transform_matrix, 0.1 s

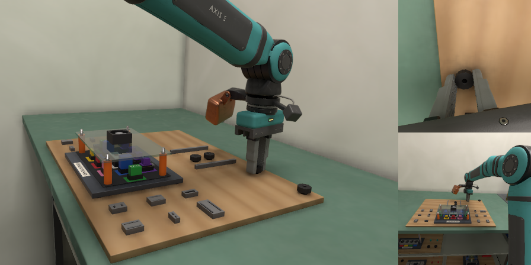R 701 364 28, 0 0 -100, -85 -52 0, 24. Camera 411 -262 256, 24 94 -23, 97 -23 5
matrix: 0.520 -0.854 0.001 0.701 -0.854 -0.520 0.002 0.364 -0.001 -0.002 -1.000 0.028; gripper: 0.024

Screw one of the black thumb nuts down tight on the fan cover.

matrix: 0.520 -0.854 0.002 0.701 -0.854 -0.520 0.003 0.363 -0.002 -0.003 -1.000 0.032; gripper: 0.014
